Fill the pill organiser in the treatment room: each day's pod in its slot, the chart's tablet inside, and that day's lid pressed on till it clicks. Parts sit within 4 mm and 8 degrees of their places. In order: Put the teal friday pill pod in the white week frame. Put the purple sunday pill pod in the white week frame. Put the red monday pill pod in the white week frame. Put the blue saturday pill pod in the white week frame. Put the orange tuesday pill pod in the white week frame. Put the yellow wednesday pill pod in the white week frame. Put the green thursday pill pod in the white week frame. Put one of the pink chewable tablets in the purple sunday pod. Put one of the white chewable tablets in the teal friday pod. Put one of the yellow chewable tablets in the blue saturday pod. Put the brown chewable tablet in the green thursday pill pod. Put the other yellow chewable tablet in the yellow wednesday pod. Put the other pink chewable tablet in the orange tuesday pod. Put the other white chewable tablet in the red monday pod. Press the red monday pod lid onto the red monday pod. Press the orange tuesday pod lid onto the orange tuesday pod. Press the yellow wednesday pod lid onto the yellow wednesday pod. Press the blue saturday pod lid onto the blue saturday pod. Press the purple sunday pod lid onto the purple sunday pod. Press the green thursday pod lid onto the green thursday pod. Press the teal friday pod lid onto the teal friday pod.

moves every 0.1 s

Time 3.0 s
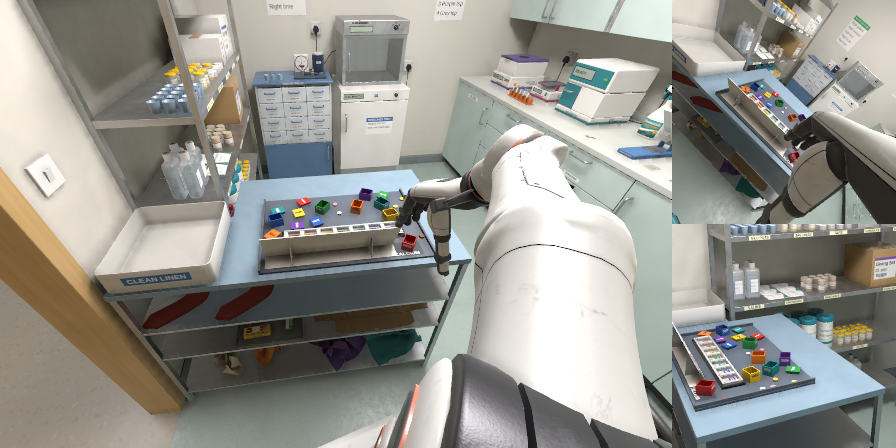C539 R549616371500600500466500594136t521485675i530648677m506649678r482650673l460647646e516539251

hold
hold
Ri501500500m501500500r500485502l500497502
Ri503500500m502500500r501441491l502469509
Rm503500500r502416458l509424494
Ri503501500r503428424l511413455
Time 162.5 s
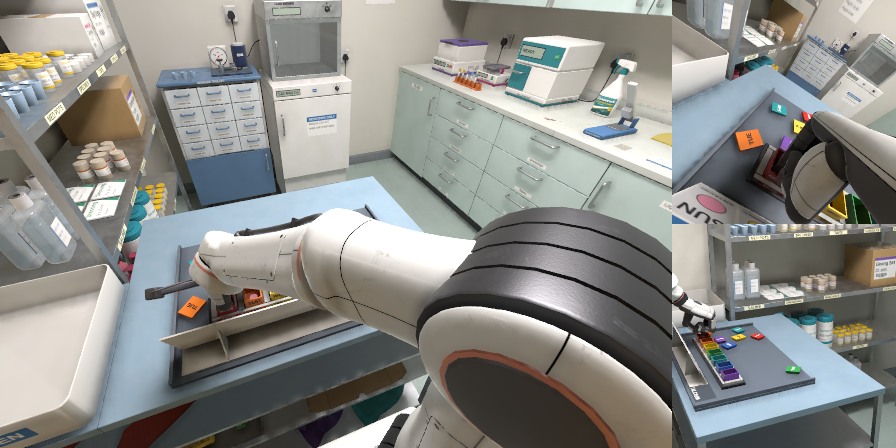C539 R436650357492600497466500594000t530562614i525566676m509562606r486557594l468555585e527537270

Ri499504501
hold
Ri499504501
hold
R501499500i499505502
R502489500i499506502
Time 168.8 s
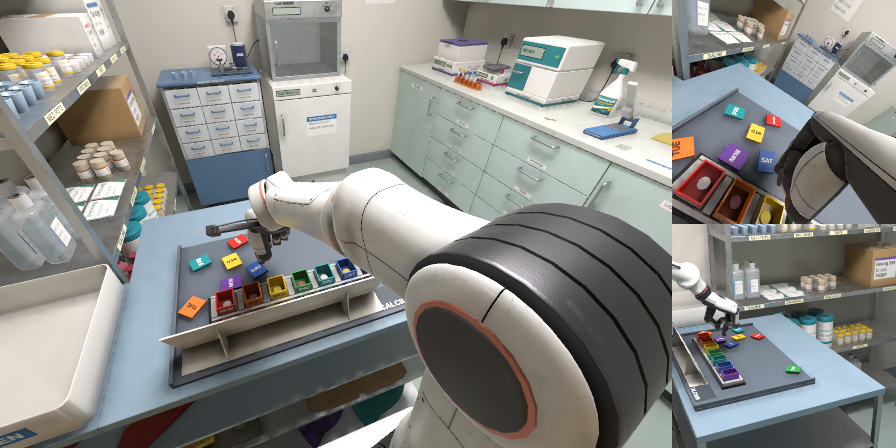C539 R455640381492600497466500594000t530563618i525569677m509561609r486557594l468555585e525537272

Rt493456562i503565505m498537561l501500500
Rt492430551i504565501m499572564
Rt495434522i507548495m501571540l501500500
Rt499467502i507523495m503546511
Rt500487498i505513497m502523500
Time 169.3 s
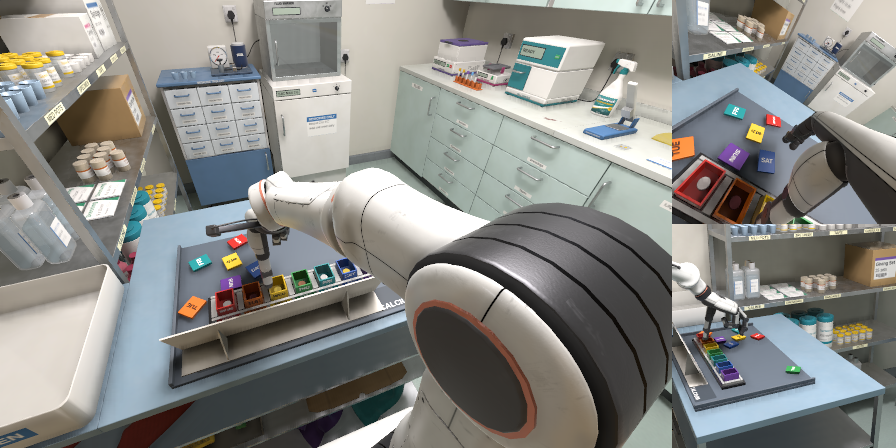C539 R455640381492600497466500594129t522490677i532642679m509639678r486557594l469555585e525537272

Rt499494498m501513499
hold
R500499501t499504501i500496501m500497500
R497499504500504500500t500511501i500490501m500489500
R494500508500508499500t500516501i500485501m500487500
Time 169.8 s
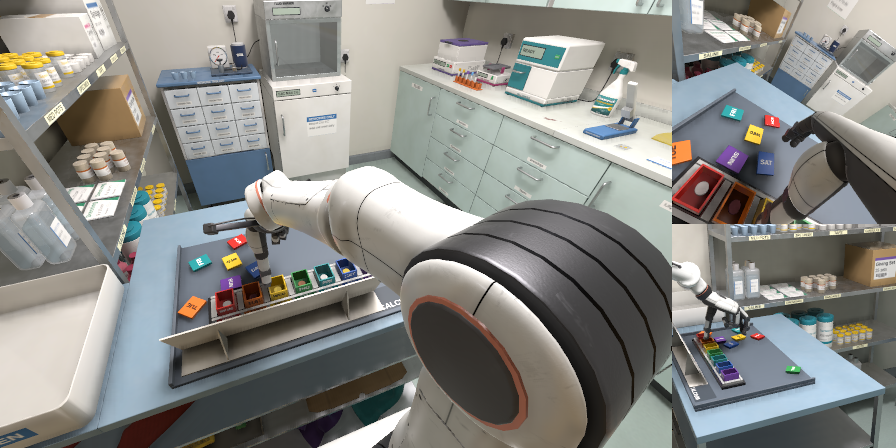C539 R454640383492600497470501595126t521493677i533640678m509641678r486557594l469555585e525537273

R490501512500512499500t500512500i500488500m500488500
R487502515501516499500t500510500i500489500m500488500
R485503518501518498500t500512500i500489500m500488500
R484503519501518498500t500513500i500489500m500488500
R484503519501518498500t500511500i500489500m500488500
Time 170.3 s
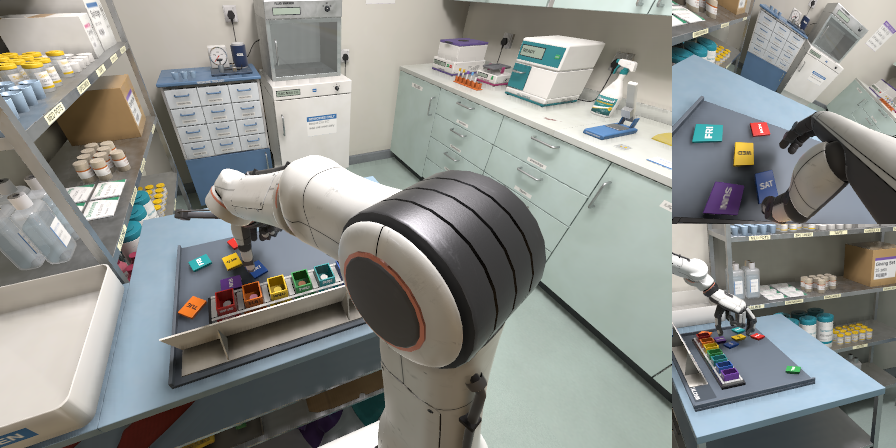C539 R446641392494600499501501600087t521513677i533621678m509622678r486557594l469555585e516538283

R484503518501519499500t500510500i500489500m500488500
R484503519501519499500t500509500i500489500m500489500
R484503519500518498500t500501500i500499500m500499500
R484503518500518498500i500499500m500499500
R484503519500519498500t500502500i500498500m500498500
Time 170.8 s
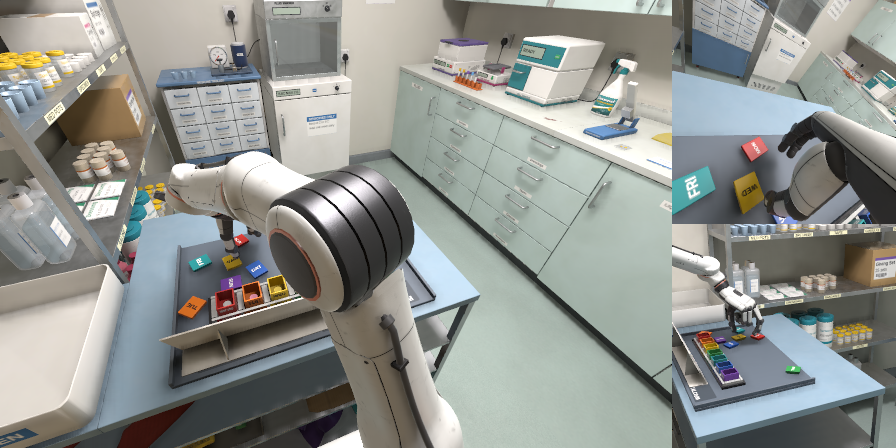C539 R437643403497600501537500593073t521519677i533612678m509613678r486557594l469555585e501545297

R484504519500518499500
R485504519500518499500t500505500m500497500
R486503518500517499500t500504500i500497500m500498500r500500499l501501499
R486502517499516499500t500501500i500499500m500499500r499500500l501500500
R489502514499514499500r500500501
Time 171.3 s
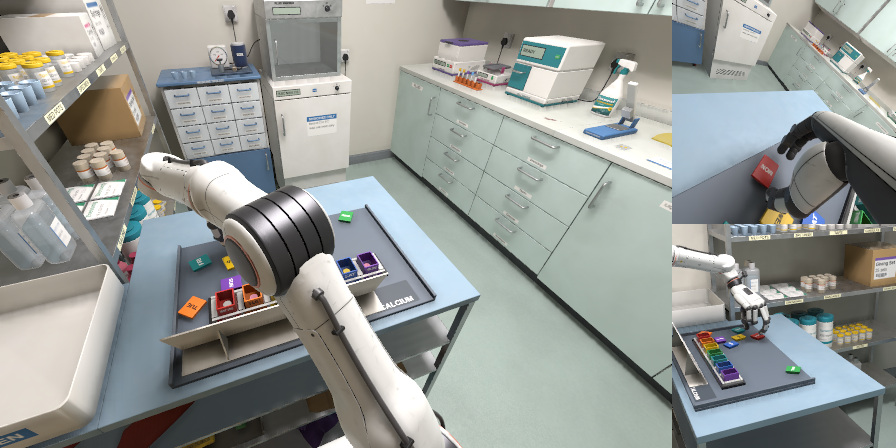C539 R429645413500600500565500576062t521524677i533608678m509608678r486557593l470555584e485559311

R492502510500511499500r500500501
R496501506
R500499502500501500500
hold
hold
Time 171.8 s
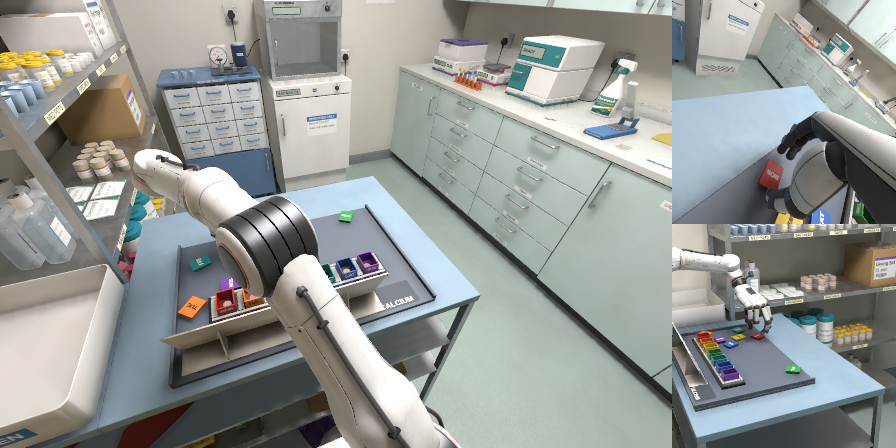C539 R428646415501600500571500571063t521524677i533608678m509608678r486557594l470555585e480566316

hold
hold
R501509500
R500518500
R501519500
R501513499
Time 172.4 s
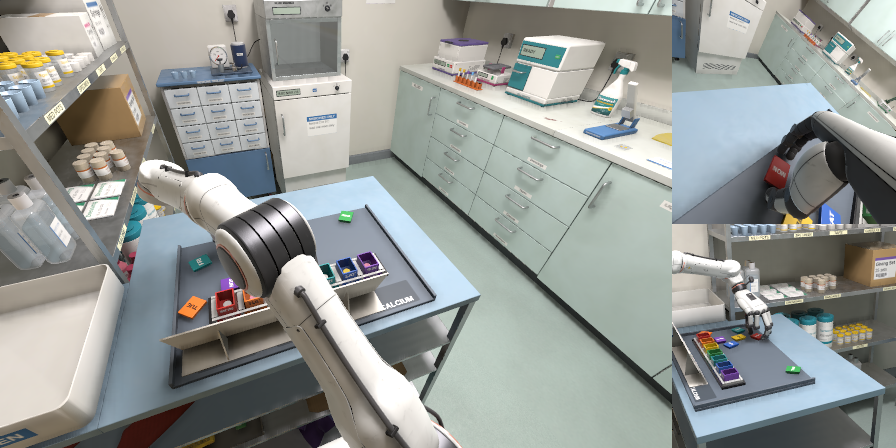C539 R427652415501600500571500571063t521524677i533608678m509608678r486557594l470555585e479567317

R501506499
R501502499
hold
Rt500503500i500497500m500497500
Rt500509500i500491500m500492500
Rt500502500i500499500m500499500
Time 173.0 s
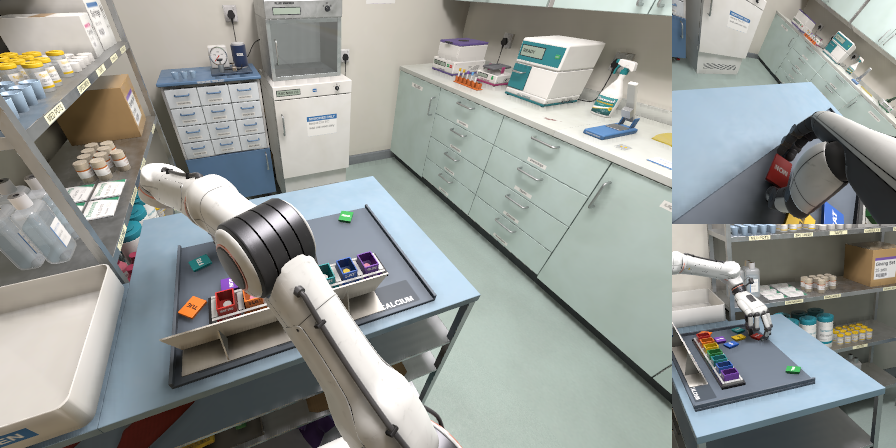C539 R427654415500600500571500571059t521525677i533605678m509605678r486557594l470555585e479567317

Rt500507499i500497499m500498499r500500498l500501498
Rt501512498i500495499m500496499r500500496l501500496
Rt501515498i500492499m500493499r500500496l501501496
Rr500500496l501501496
Rt501511498m500495499r500500496l501501496
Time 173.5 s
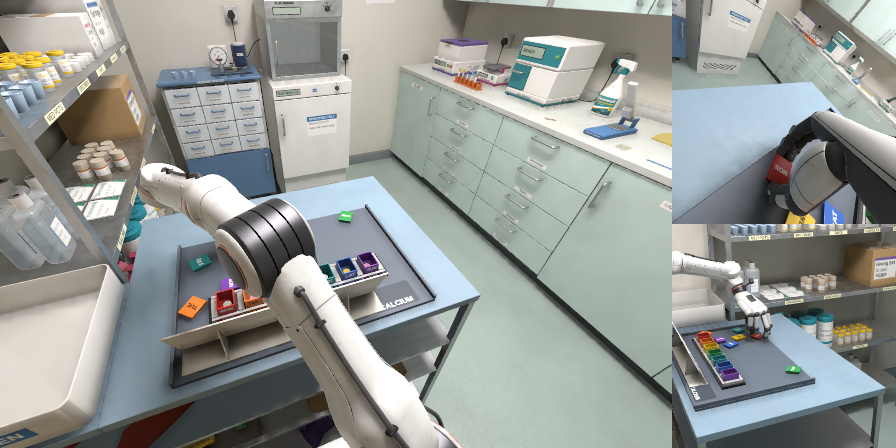C539 R427654415500600500571500571048t522532676i534601678m509601677r486557589l470556580e479567317

Rt501512498i499494499r500500496
Rm500495499r500501496l500501497
Rr500501496l500501497
hold
Rr500501496l500501497
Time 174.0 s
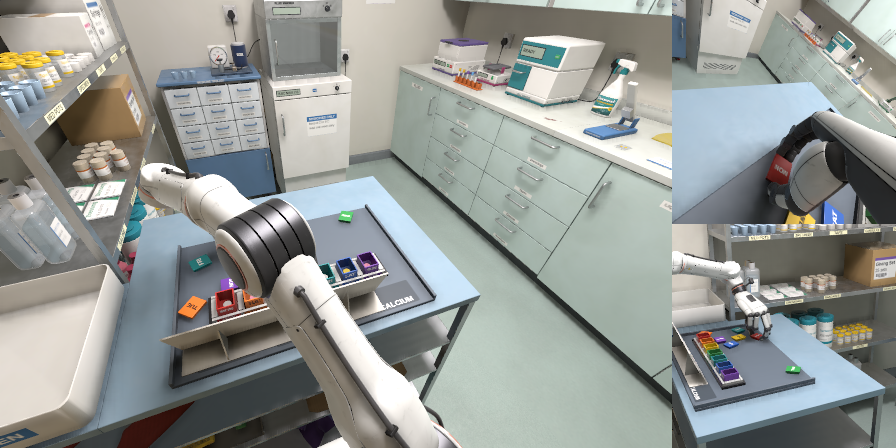C539 R427654415500600500571500571048t522532676i533601678m509601677r486558584l470558575e479567317

R502498499
R502490496500498500500
R502480492500496500500r499502498l500501498
R503477483500491500500
R505480475500486500500
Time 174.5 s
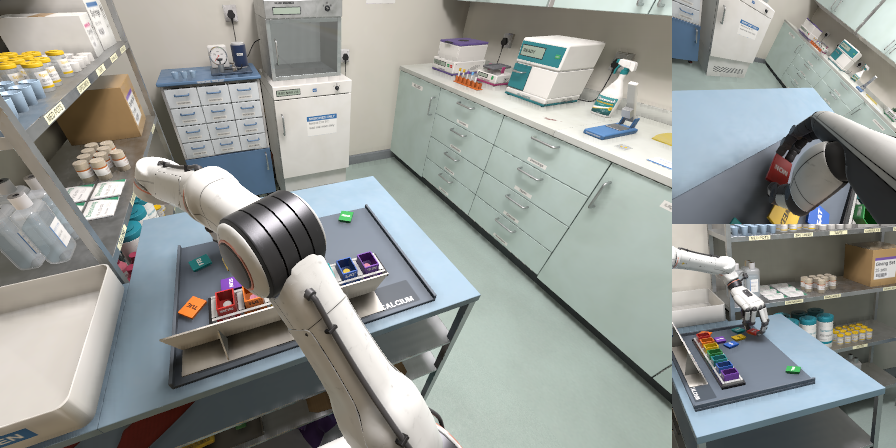C539 R428647410501600500563500578047t522532676i533601678m509601678r486560580l469559572e483561313

R506485470500484500500
R505490469500483500500
R505494469500483500500
R506495469500483501500
R505495469500483501500
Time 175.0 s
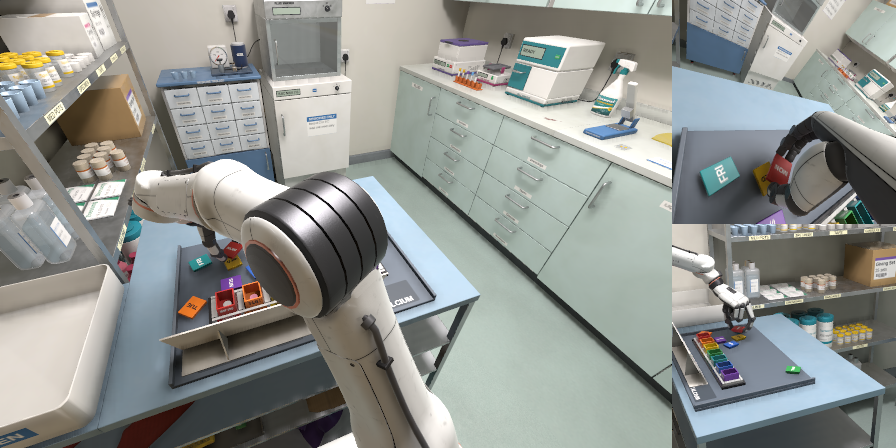C539 R430643393500600501534499594047t522532676i533601678m509601678r486560580l469559572e496547297

R505495469499483500500
R506495469499483500500
R506495469499483500500
R506495469500483500500
R506495469500484500500
